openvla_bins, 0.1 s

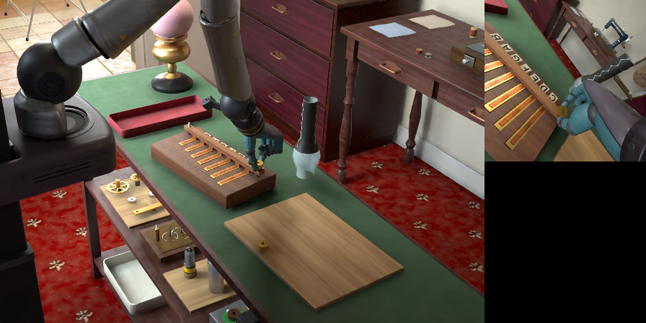R 40 2 1681, -1 86 51, 57 -41 71, 9, tips 13 29 124, 17 63 125, 6 44 73, -10 41 65, -21 40 59. Base. Camera 940, 2 -86 -51

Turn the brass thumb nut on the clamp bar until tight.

128 128 128 128 128 128 35 128 126 128 128 130 128 128 128 128 128 128 128 128 128 128 128 128 128
